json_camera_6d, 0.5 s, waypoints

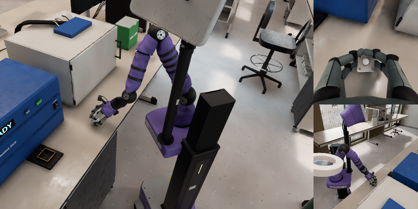R -340 71 1368, -81 45 38, -2 -66 75, 0, tips 18 -10 140, 18 2 137, -18 27 146, -18 -27 146. Camera 1031, 13 -75 -65
{"arm": {"position": [-0.340, 0.071, 1.368], "rotation": [-0.589, -0.602, -0.540, -0.017, -0.659, 0.752], "gripper": 0.000, "thumb": [0.018, -0.010, 0.140], "index": [0.018, 0.002, 0.137], "middle": [-0.018, 0.027, 0.146], "ring": [-0.018, -0.027, 0.146]}}

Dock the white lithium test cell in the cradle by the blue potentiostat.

{"arm": {"position": [-0.338, 0.055, 1.351], "rotation": [-0.589, -0.601, -0.540, -0.017, -0.659, 0.752], "gripper": 0.031, "thumb": [0.018, -0.024, 0.147], "index": [0.018, 0.024, 0.147], "middle": [-0.018, 0.021, 0.147], "ring": [-0.018, -0.020, 0.147]}}
